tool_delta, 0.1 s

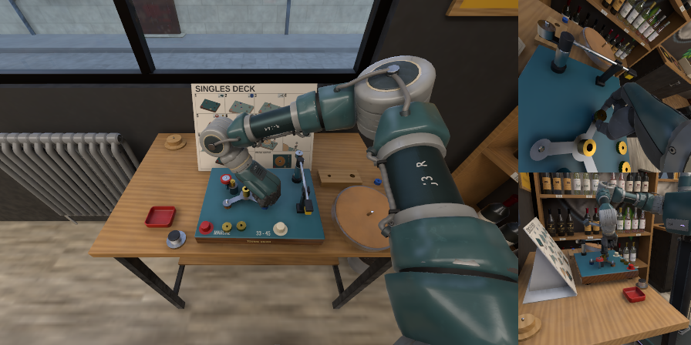R 15 463 346, 0 100 0, 92 0 -39, 10, tips 15 29 124, 16 64 125, 6 44 64, -10 41 57, -22 41 52. Base. Camera 1346, 0 71 70, 100 0 0

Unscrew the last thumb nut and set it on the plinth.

R500501499500500448490t501512496i502488496m500501499r499501499l500501499
